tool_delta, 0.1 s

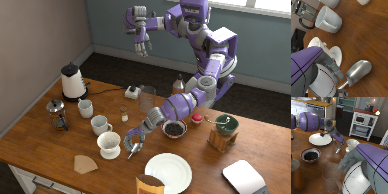R 10 821 1286, 39 91 -16, -37 0 -93, 60, tips 15 9 124, 21 84 126, 4 85 126, -12 84 122. L -59 1072 813, -7 92 -40, 91 -10 -39, 22, tips 15 -28 124, 21 -65 126, 4 -65 125, -12 -66 122. Camera 1121, 0 67 74, 100 1 0

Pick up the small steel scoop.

R500500500500500500499t500500500m500500500r500499500 L500500501500500500501t500500500i500500500
